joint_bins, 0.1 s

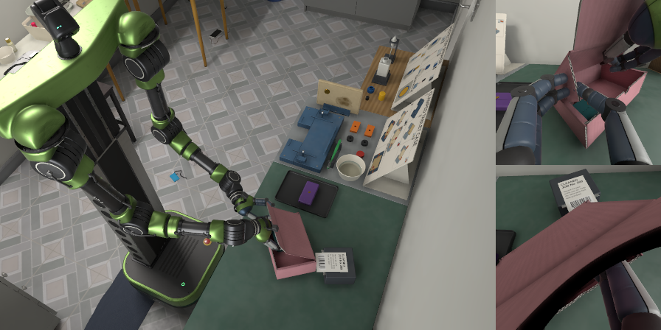R joints -17 13 78 46 -51 65, 674 9 922, 71 11 -69, 14 -99 -1, 0, tips 0 1 137, 12 0 143, -12 -9 140. L joints -8 -10 77 117 -38 -36, 574 104 913, 100 -3 -2, -3 -100 -5, 5, tips 0 0 143, 12 -24 146, -12 -20 146. Torso joints 721. Base. Camera 921 -589 2323, -31 51 -81, 90 43 -7

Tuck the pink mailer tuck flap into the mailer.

128 129 126 128 128 129 0 128 128 128 128 128 128 128 128 128 128 128 127 128 128 128 0 128 128 128 128 128 128 128 128 128 128 128 128 128
